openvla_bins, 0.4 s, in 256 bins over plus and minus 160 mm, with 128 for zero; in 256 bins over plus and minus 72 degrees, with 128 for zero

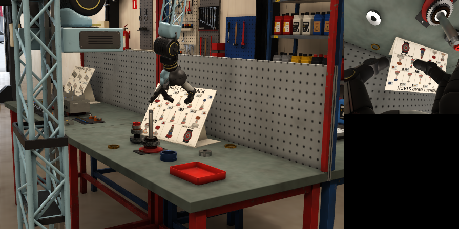R 31 -61 2119, 19 79 58, -90 -9 42, 53, tips 0 -40 165, 30 125 157, 0 36 165, -30 125 157. Camera 544, 1 -99 -17

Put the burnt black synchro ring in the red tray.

59 109 145 127 128 127 89 128 130 126 128 128 127 128 128 128 128 127 127
